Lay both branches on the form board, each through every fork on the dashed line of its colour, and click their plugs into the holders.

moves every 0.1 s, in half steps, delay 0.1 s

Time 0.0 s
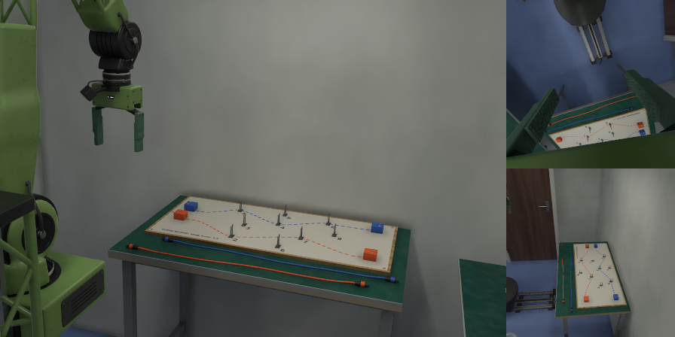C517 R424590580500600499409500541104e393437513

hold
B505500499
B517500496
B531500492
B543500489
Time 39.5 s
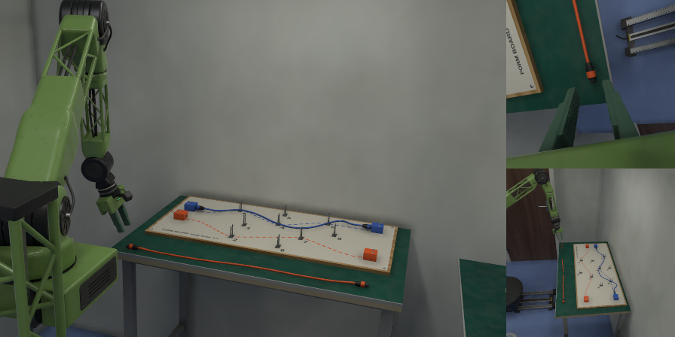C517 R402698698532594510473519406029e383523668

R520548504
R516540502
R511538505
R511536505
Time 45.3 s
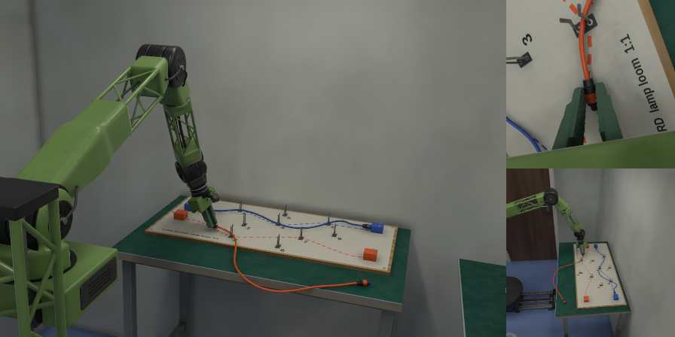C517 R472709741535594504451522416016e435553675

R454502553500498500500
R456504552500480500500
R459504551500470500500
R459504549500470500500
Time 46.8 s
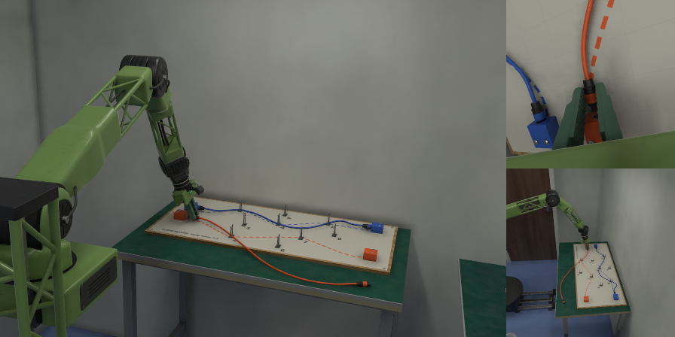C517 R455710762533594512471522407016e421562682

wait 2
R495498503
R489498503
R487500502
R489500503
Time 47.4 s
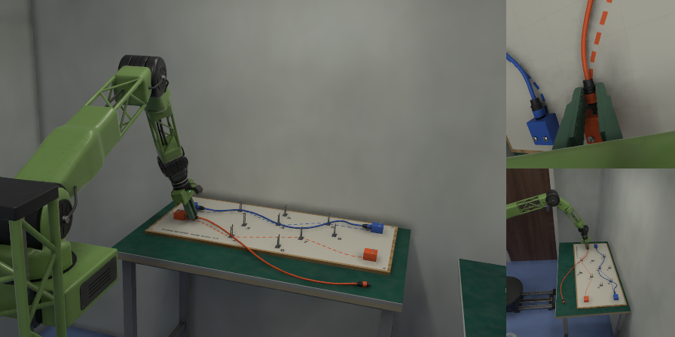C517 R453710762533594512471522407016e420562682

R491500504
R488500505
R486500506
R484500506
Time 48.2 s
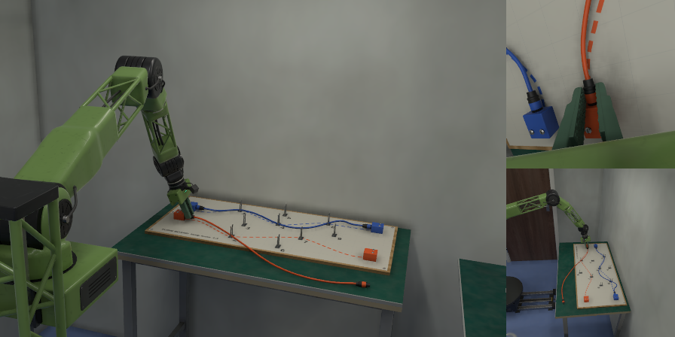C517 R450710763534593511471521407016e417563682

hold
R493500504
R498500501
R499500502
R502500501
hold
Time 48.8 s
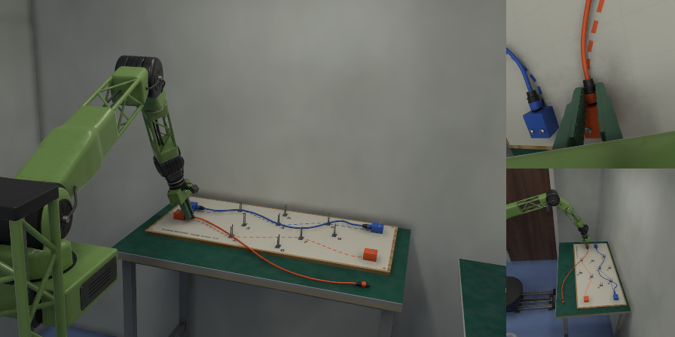C517 R450710763534594511471522407016e418562682

hold
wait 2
R504500501
hold
hold
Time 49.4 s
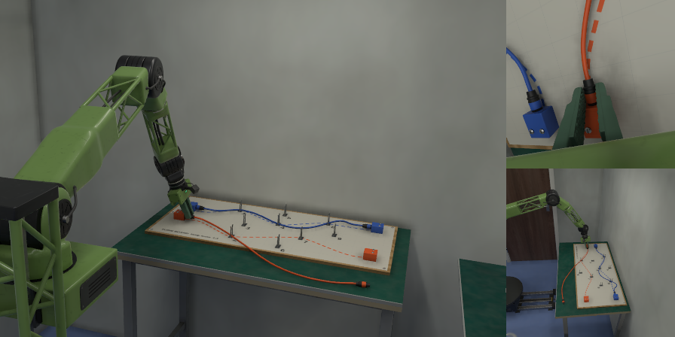C517 R450710763533594512471522407016e418562682

R500500500500500500500
hold
hold
hold
R500500500
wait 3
R500500500500500500512
hold
hold
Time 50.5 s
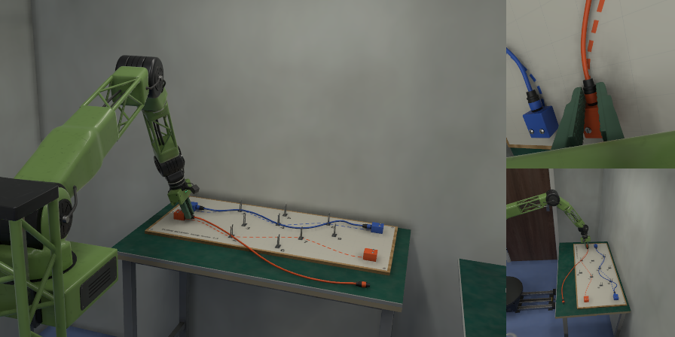C517 R450710763533594512471522407027e418562682

hold
R498494499500500500503
R495470496
R493446490500500500505
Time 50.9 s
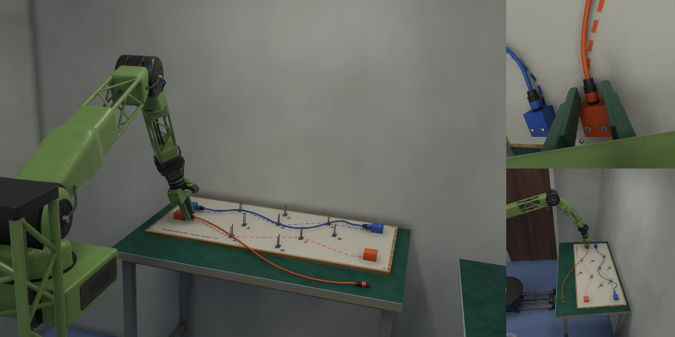C517 R450707763533594512471522407031e418560681

R500430471498496499500
R514430452496492501500
R539450436494486500500
R558474427494480500500
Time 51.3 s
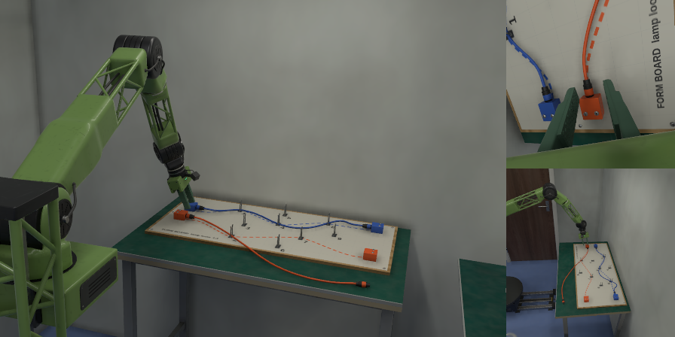C517 R452694755532594512476520405036e418547677

R567490426492478500500
R569490426492480500500
R569496426494482500500
R569498424494482500500
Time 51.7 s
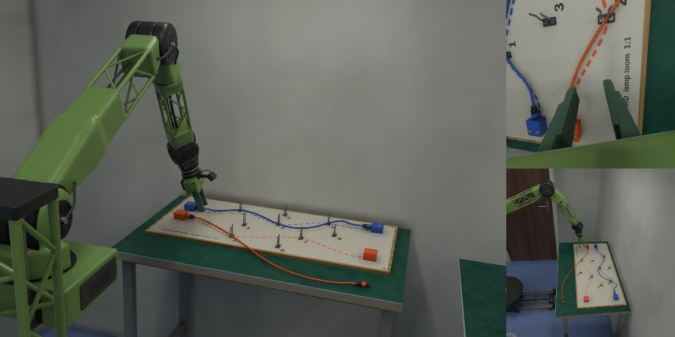C517 R466692738531594512491515402036e429536670

R569500424494482500500
R569500426494482500500
R569502424492480500500
R568504424492478500500
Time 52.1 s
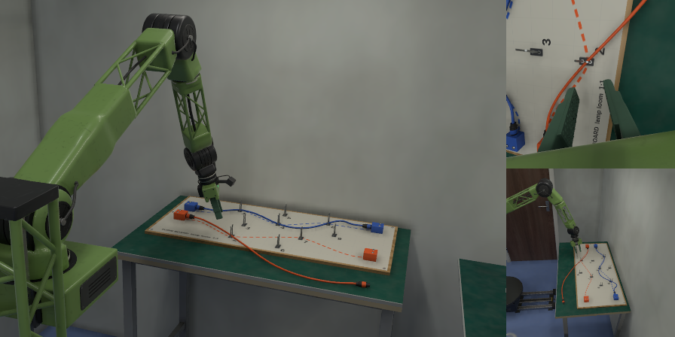C517 R484691719529595512508510401036e446529661

R569506426492478500500
R569506426492480500500
R566506429494482500500
R558506435494482500500
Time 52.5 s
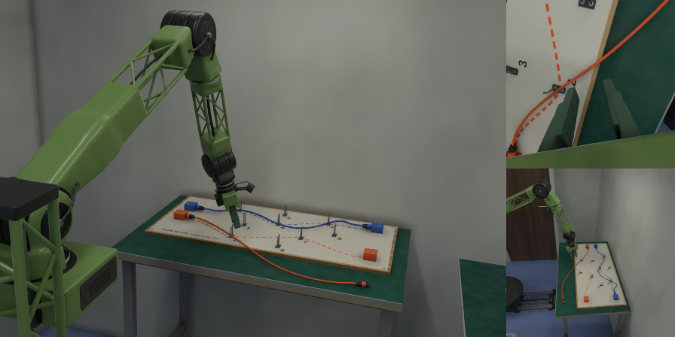C517 R497693705527596511522505403036e457527655

R546504449494486500500
R533504464496492499500
R518502482498496499500
hold
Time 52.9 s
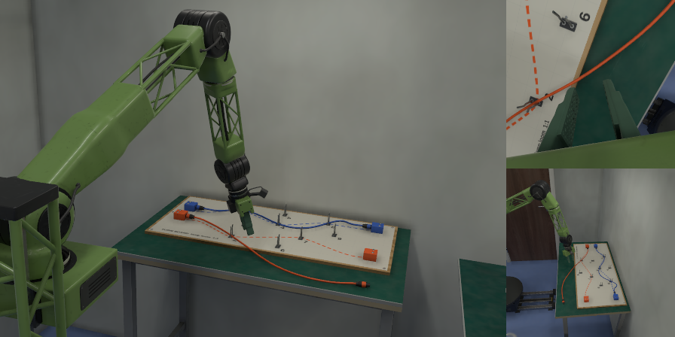C517 R506694695526596510531502405036e467526649

hold
hold
hold
hold
R496500499
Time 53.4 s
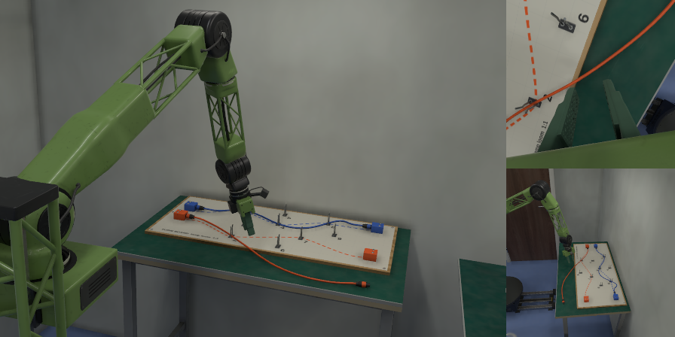C517 R507694695526596510532501405036e468526649

hold
R498500499
hold
hold
B502500496
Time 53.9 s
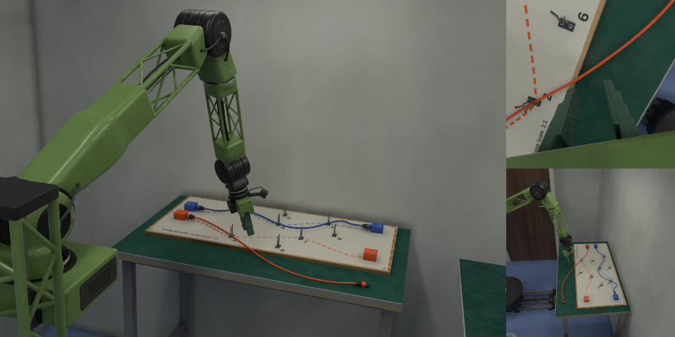C517 R506694694526596510532501405036e467526649

B506500486
B512499471
B519499457
B525501446
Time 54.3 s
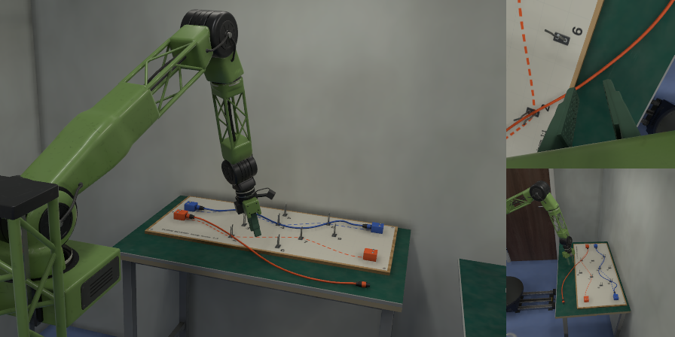C517 R515693691526596509527501404036e475526648

B528502437
B530503432
B531504431
B530505433
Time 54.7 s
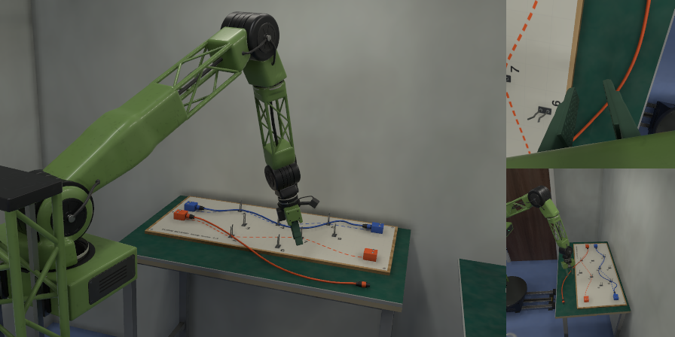C517 R552694676527596504509501400036e503526641

B526507439
B521507447
B516506459
B511505473
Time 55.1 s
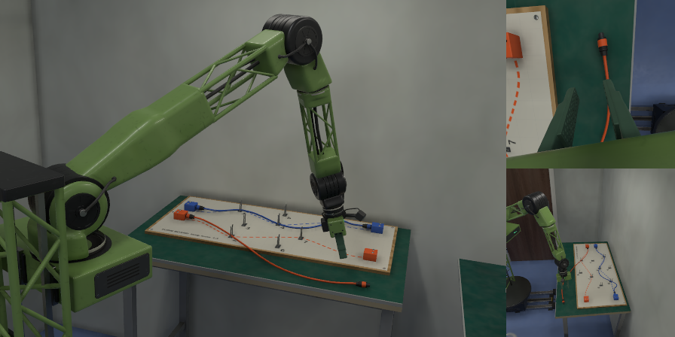C517 R582694654527596499490501401036e529526629

B505502488
hold
hold
hold
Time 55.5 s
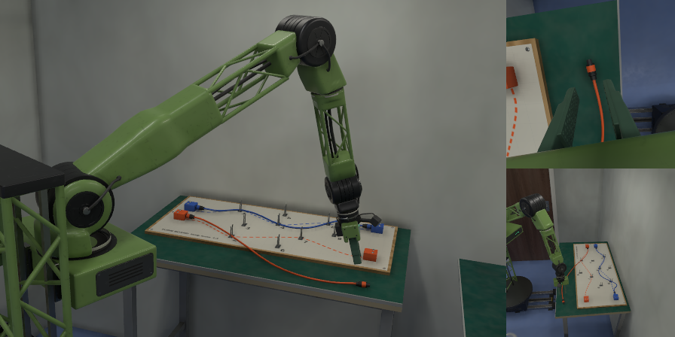C517 R589694648527596497485501401036e534526625

hold
hold
R509528498500500500495
R516554496500500500492
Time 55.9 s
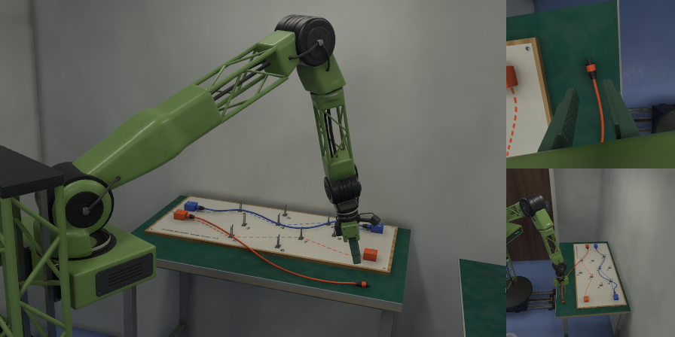C517 R589694648528596497485501401036e534526625

R518562497
R513550498
R513542498
R513540498
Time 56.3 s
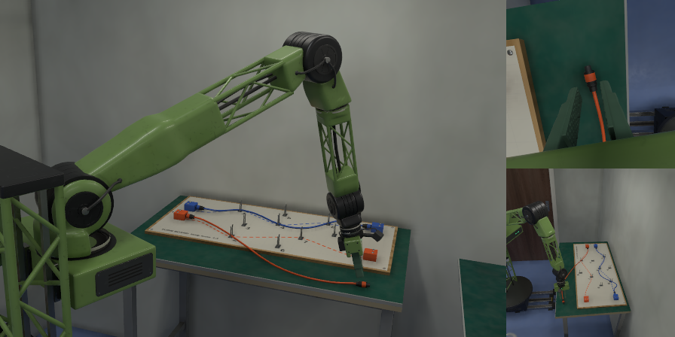C517 R593708647527596497485501401028e541539627

R511536499
R510532501500500500494
R508520500
R502508499
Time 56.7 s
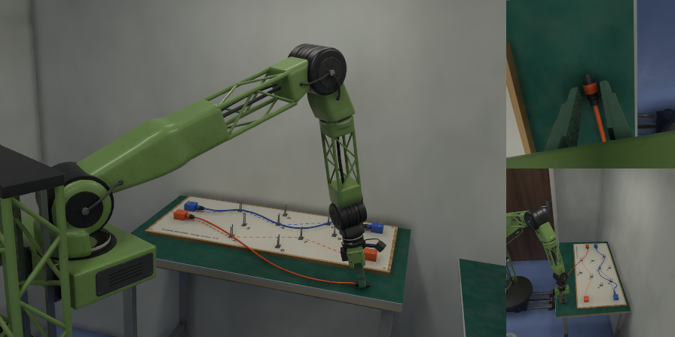C517 R595714647527596497485501401023e543544628

hold
hold
hold
R500500500500500500497
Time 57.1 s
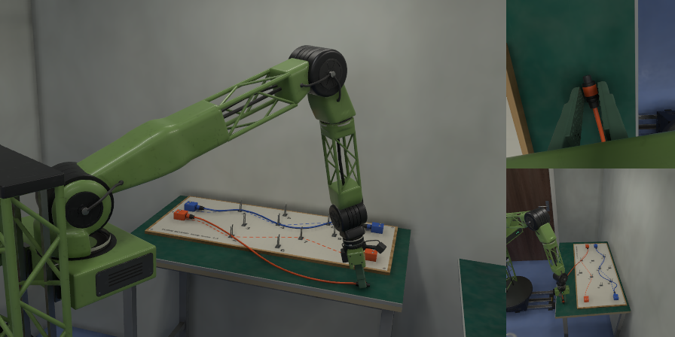C517 R595715647527596497485501401022e544545628

hold
R500502500500500500481
hold
hold
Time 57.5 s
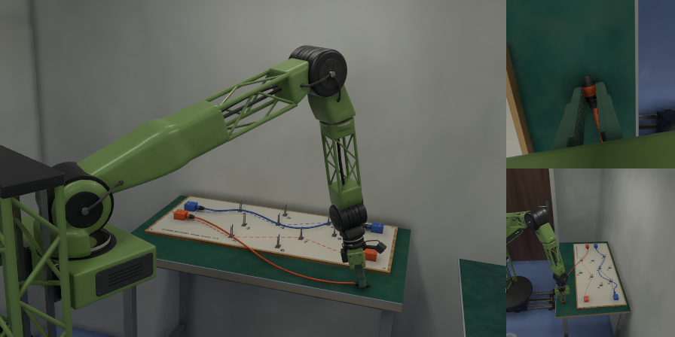C517 R595715647527596497485501401016e544546628

hold
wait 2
R509474498
R518444497502500499500
R518420497
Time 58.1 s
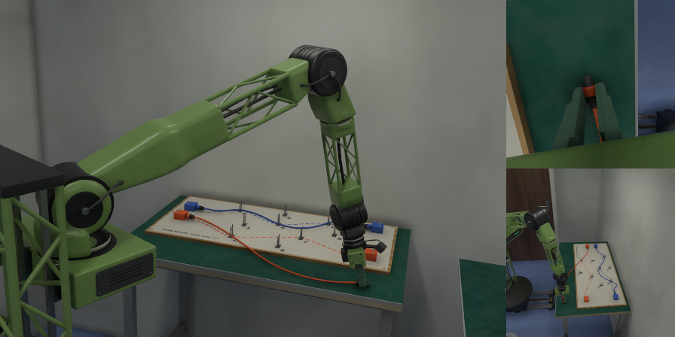C517 R596713647527596497485501401015e543544627

R517410505502500501500
R512404516
R505402524
R499402531
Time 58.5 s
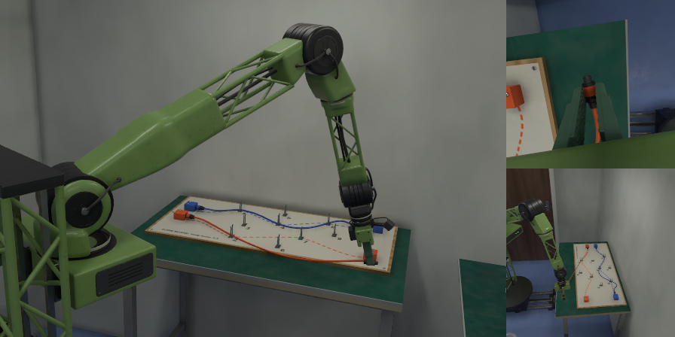C517 R600693648528596499484503401015e538529622

R495402532
R495402534
R495404538
R505414549504500499500
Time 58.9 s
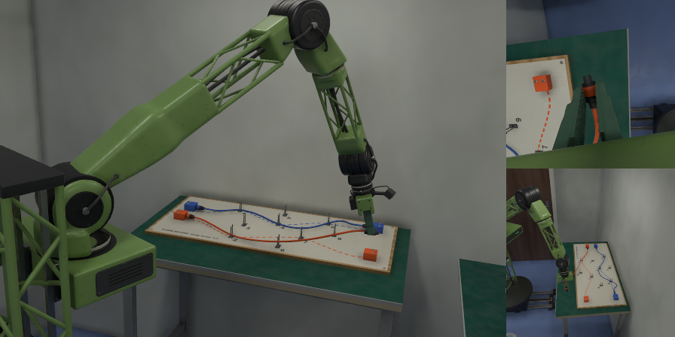C517 R599669656528596499484503401015e526511621

R515424563506500500500
R527444579511500499500
R536466591513500498500
R541484597515498498500
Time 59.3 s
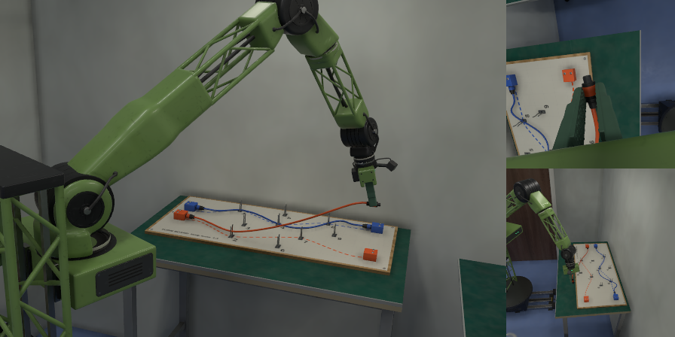C517 R603653672528596504484509402015e521509625

R542494599518498497500
R540504601518500497500
R538516600516500496500
R535532595511500497500
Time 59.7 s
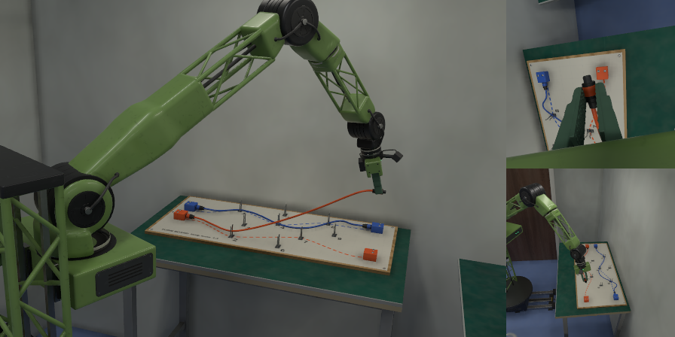C517 R611652691529595514485519403015e523516630

R535542589507500498500
R532554586505498497500
R530560584505498497500
R527558579504500499500
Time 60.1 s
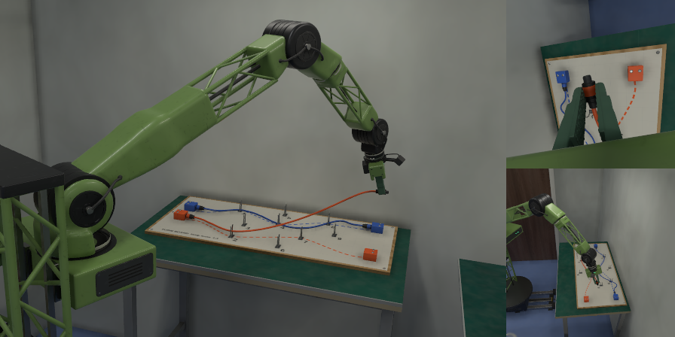C517 R620663714531593520486525404015e529538643

R525556574504500499500
R518546559
R515534544
R508518523502500499500
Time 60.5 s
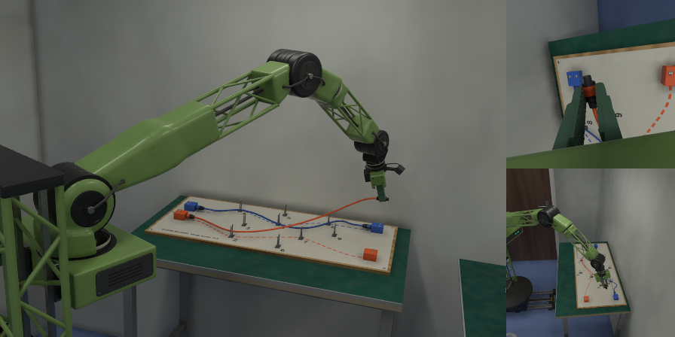C517 R624673727530593522486527405015e531552650

hold
hold
hold
hold
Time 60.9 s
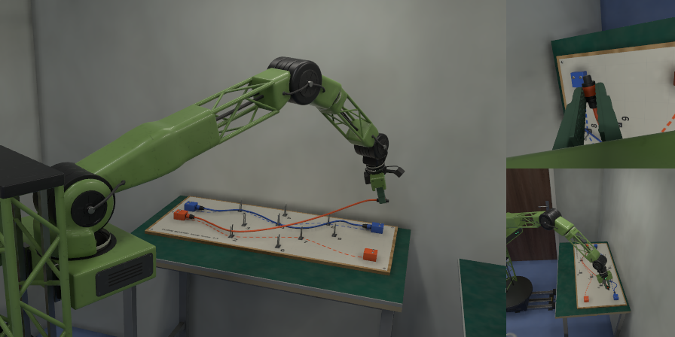C517 R625675730531592523486528405015e531556651

hold
hold
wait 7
R508524500
R515548500
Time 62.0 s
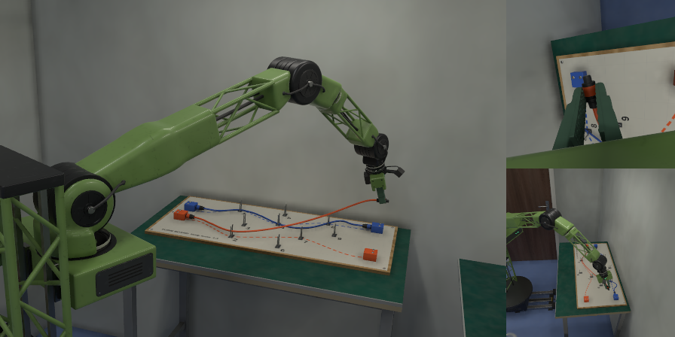C517 R625675730531592523486528405015e531556651

R517564499
R513562498
R513560498
R512564495
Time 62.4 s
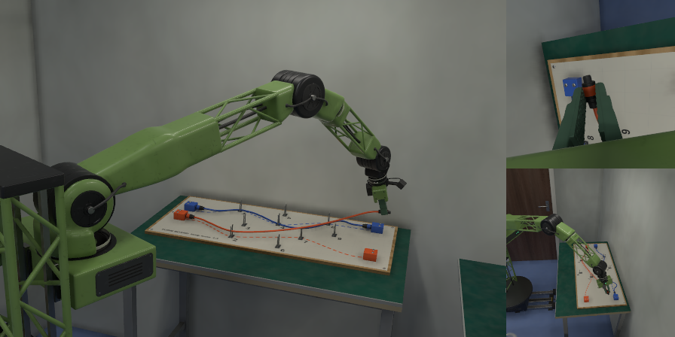C517 R628689730531592522486528405015e535570652

R509564492
R507562491498500499500
R506556493
R505546495
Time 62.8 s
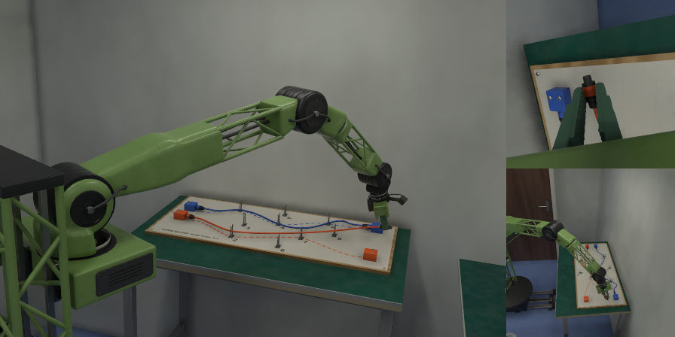C517 R630703728531593522486527405015e538581653

R503524497
R497508497
R479498488498502499500
R458496473
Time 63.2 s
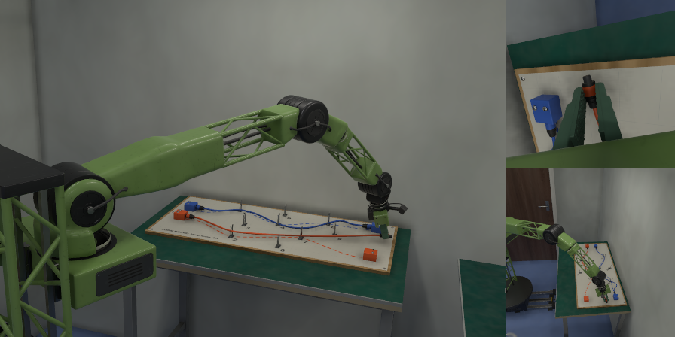C517 R631708728531593522486527405015e538583653

R441494465498502499500
R435496459
R433498458498502501500
R434496456498504501500
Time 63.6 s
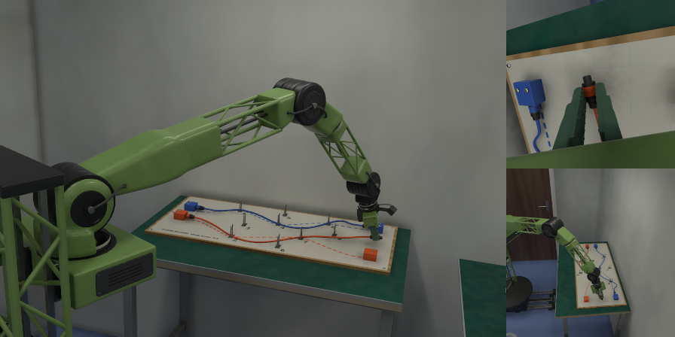C517 R619707721532592521485526405015e535569653

R437498457499504502500
R442500456499504502500
R454504456495506503500
R466506459493508502500
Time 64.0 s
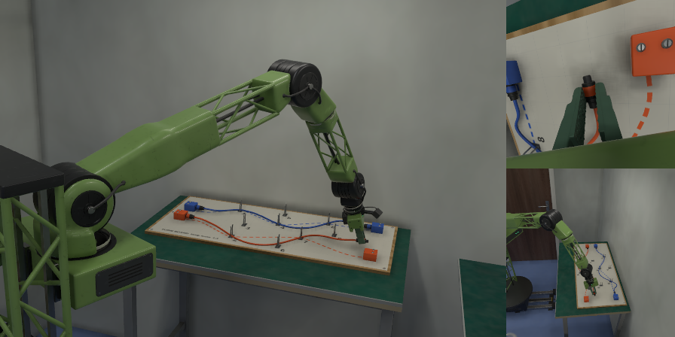C517 R605707711532593519482526405015e531557652

R477512458493510502500
R482514455493512502500
R485514456493512502500
R488512461493510502500
